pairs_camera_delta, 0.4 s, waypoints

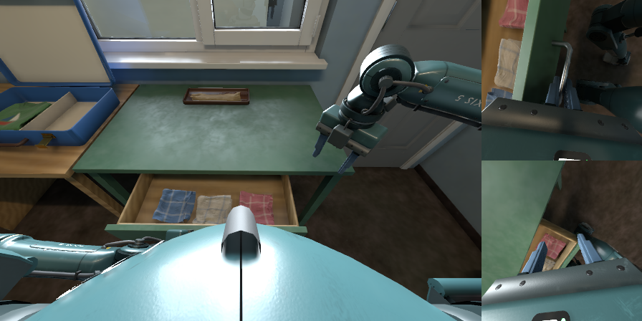R 219 -2 422, -1 65 76, 65 58 -49, 60. L -111 254 490, 40 31 86, -1 94 -33, 10. Base. Head 0 50. Camera 1208, 0 -65 -76

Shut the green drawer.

R: position x=+0 y=+0 z=+0 | L: position x=+0 y=-9 z=+9 rotation rx=+2.5 ry=-0.2 rz=-0.1 grip=-10 | base forward=+0 left=+0 turn_left=+0.0
